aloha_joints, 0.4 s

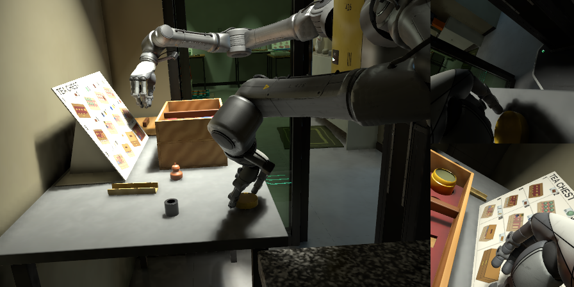R joints 59 55 -47 85 101 -64 -37, 724 -237 153, 3 8 -100, 34 93 9, 19, tips 16 33 134, 26 68 136, 7 68 135, -11 43 71. L joints 26 75 -44 127 106 -59 -94, 430 262 19, 26 -22 -94, 63 78 0, 45, tips 12 -9 134, 16 -92 135, 7 -47 80, -10 -43 71. Torso joints 706. Base. Camera 489 986 372, 0 -95 -30, -100 1 -5
[0.453, 1.314, -0.764, 2.222, 1.845, -1.029, -1.640, 0.43, 0.012, -0.009, 0.134, 0.016, -0.092, 0.135, 0.007, -0.047, 0.080, -0.010, -0.043, 0.071, 1.033, 0.960, -0.812, 1.477, 1.767, -1.118, -0.650, 0.19, 0.016, 0.033, 0.134, 0.026, 0.068, 0.136, 0.007, 0.068, 0.135, -0.011, 0.043, 0.071, 0.706, 0.000, 0.000, 0.000]

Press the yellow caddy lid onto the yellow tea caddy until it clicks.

[0.449, 1.312, -0.767, 2.222, 1.836, -1.025, -1.639, 0.18, 0.013, -0.017, 0.134, 0.016, -0.083, 0.135, 0.007, -0.047, 0.080, -0.010, -0.043, 0.071, 1.032, 0.960, -0.812, 1.477, 1.767, -1.118, -0.650, 0.19, 0.015, 0.032, 0.135, 0.026, 0.068, 0.136, 0.007, 0.068, 0.135, -0.011, 0.043, 0.071, 0.706, 0.000, 0.000, 0.000]
